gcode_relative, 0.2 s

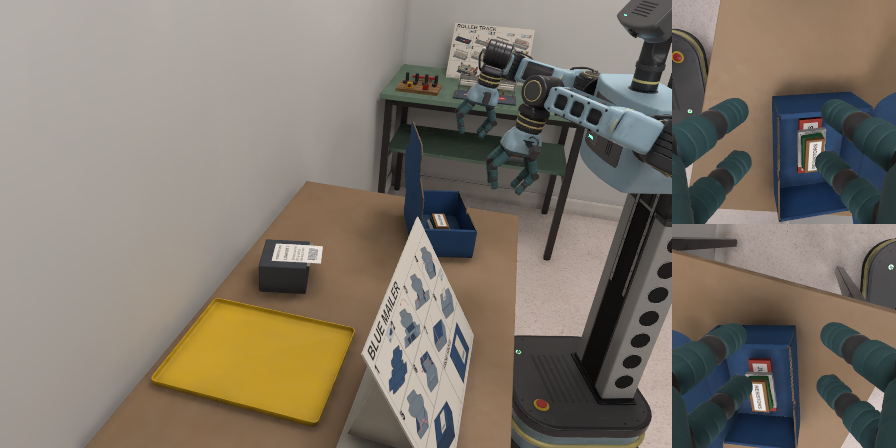R 420 -172 247, 17 -2 -98, -98 7 -18, 42, tips 19 -29 131, 19 29 131, -19 29 131, -19 -29 131. L 427 202 251, 18 0 -98, 98 -2 18, 42, tips 19 29 131, 19 -29 131, -19 -29 131, -19 29 132. Base. Camera 865 1384 795, -4 -87 -49, -100 2 4

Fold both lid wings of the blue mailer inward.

T1 G91 G1 X0.1 Y0.4 Z0.0 A0.0 B0.0 C0.0 S42.2
T2 G91 G1 X0.3 Y0.7 Z-0.2
